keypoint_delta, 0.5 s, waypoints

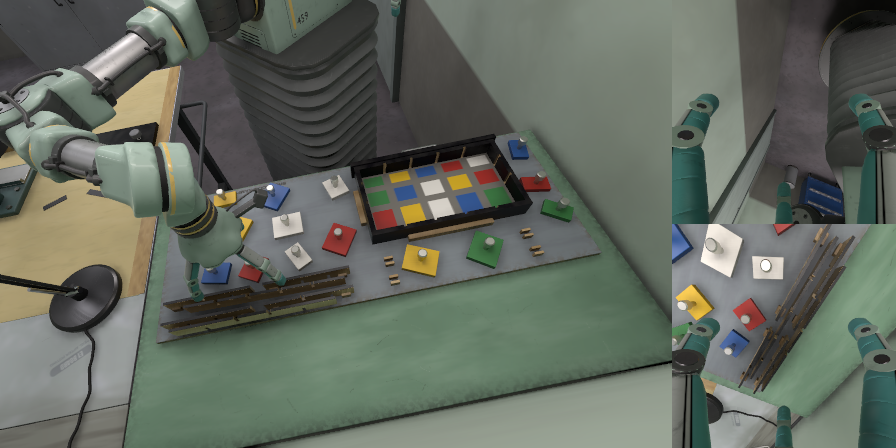R -224 488 224, 0 100 0, 16 0 -99, 142, tips 0 -81 147, 70 41 147, -70 41 147. L 139 326 816, 16 91 37, -56 39 -73, 142, tips 0 82 147, 71 -41 147, -71 -41 147. Base. Camera 679, -9 85 52, 99 11 0

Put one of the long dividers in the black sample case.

R498511499506501467495501533t500517500i481489500m519489500 L500500500 B500500500
